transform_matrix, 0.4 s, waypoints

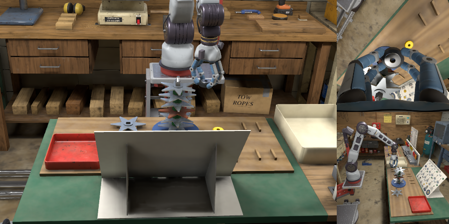R 754 63 202, 0 0 -100, 67 74 0, 34, tips 19 -25 145, 18 25 146, -18 25 146, -18 -25 146. Base. Camera 2215 -193 844, -88 7 -47, 6 100 3
matrix: -0.744 0.668 0.000 0.754 0.668 0.744 0.003 0.063 0.002 0.002 -1.000 0.202; gripper: 0.034; thumb: 0.019 -0.025 0.145; index: 0.018 0.025 0.146; middle: -0.018 0.025 0.146; ring: -0.018 -0.025 0.146
base: 0.000 0.000 0.000

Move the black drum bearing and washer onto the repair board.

matrix: -0.713 0.701 0.004 0.739 0.701 0.713 0.002 0.090 -0.002 0.005 -1.000 0.080; gripper: 0.020; thumb: 0.019 -0.015 0.142; index: 0.019 0.012 0.142; middle: -0.017 0.011 0.142; ring: -0.017 -0.012 0.142
